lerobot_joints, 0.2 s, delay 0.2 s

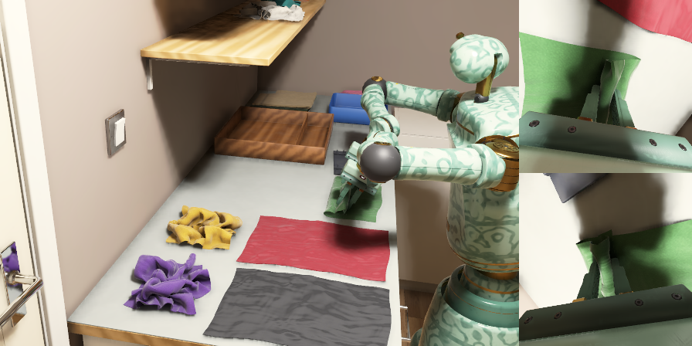R joints 109 26 -100 128 98 -108 52, 468 -71 25, 43 -3 -90, -90 5 -43, 21. L joints 113 28 -103 128 94 -98 41, 475 78 22, 42 -2 -91, 91 -4 42, 21. Torso joints 193. Base. Camera 466 1579 740, 16 -91 -39, -98 -19 3
{"right_j1.pos": 109.5, "right_j2.pos": 25.5, "right_j3.pos": -99.7, "right_j4.pos": 127.6, "right_j5.pos": 97.9, "right_j6.pos": -107.9, "right_j7.pos": 51.5, "right_grip.pos": 19, "left_j1.pos": 112.8, "left_j2.pos": 28.3, "left_j3.pos": -103.4, "left_j4.pos": 127.8, "left_j5.pos": 94.3, "left_j6.pos": -98.5, "left_j7.pos": 41.1, "left_grip.pos": 19, "t1.pos": 193.4, "forward.pos": 0.0, "left.pos": 0.0, "turn_left.pos": 0.0}

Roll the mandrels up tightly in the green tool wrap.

{"right_j1.pos": 109.3, "right_j2.pos": 26.0, "right_j3.pos": -99.5, "right_j4.pos": 127.6, "right_j5.pos": 97.3, "right_j6.pos": -107.5, "right_j7.pos": 51.8, "right_grip.pos": 33, "left_j1.pos": 112.7, "left_j2.pos": 28.4, "left_j3.pos": -103.1, "left_j4.pos": 127.6, "left_j5.pos": 94.5, "left_j6.pos": -98.1, "left_j7.pos": 39.8, "left_grip.pos": 28, "t1.pos": 193.4, "forward.pos": -0.1, "left.pos": -0.1, "turn_left.pos": 0.0}
